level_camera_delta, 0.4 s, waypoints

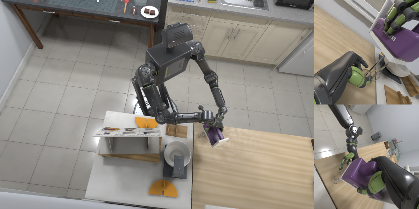R 489 1284 479, 3 96 -28, 94 8 34, 70, tips 16 3 124, 21 88 125, 4 88 125, -12 88 122, -27 84 109. L 498 1428 506, -87 32 -38, -40 1 92, 17, tips 15 -25 124, 15 -69 125, 6 -44 71, -10 -40 63, -21 -40 57. Base. Camera 2295, 7 89 46, 100 -8 0

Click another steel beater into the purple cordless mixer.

R497491497499500500485t502552488i499473496m500485498r500494499l499500500 L531496513500500500499t500499500i500501500m500500504r500500503l500500502 B500500500
